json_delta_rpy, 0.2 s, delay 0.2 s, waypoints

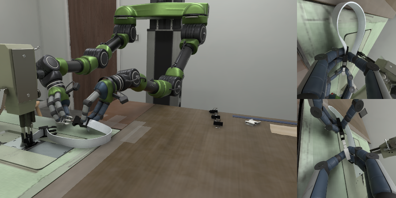R 882 -53 42, 65 65 -39, 59 -12 79, 0, tips 0 -7 145, 12 9 146, -12 8 146. L 874 32 47, 69 -24 -68, 71 6 70, 1, tips 0 8 144, 12 -8 146, -12 -13 147. Camera 1416 436 280, -91 -33 -24, -35 94 3

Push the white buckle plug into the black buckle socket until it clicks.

{"right": {"position": {"x": -0.5, "y": 0.0, "z": -0.2}, "thumb": {"thumb_x": 0.0, "thumb_y": 18.3, "thumb_z": -9.2}, "index": {"index_x": 0.0, "index_y": -17.7, "index_z": -7.9}, "middle": {"middle_x": 0.0, "middle_y": -15.8, "middle_z": -7.9}}, "left": {"position": {"x": 0.7, "y": 0.1, "z": 0.0}, "grip": 0.00, "thumb": {"thumb_x": 0.0, "thumb_y": -19.3, "thumb_z": -10.4}, "index": {"index_x": 0.0, "index_y": 15.0, "index_z": -7.7}, "middle": {"middle_x": 0.0, "middle_y": 19.1, "middle_z": -8.5}}}
